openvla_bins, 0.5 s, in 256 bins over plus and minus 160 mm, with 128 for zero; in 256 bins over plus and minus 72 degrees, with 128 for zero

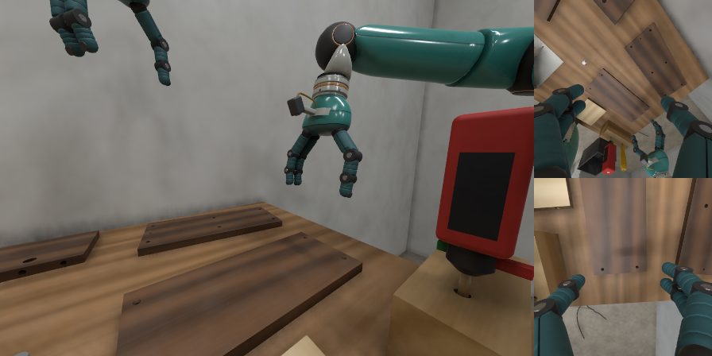R 90 7 325, -13 99 6, -56 -13 82, 101, tips 0 -60 145, 12 58 147, -12 58 147. L -199 -171 260, 7 98 18, 26 -19 95, 101, tips 0 60 146, 12 -58 147, -12 -58 147. Base. Camera 196, 0 -99 -14

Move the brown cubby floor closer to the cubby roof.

93 138 163 118 173 135 203 128 128 128 128 128 128 128 128 128 97 149 171 124 70 110 205 128 128 128 128 128 128 128 128 128 128 128 128
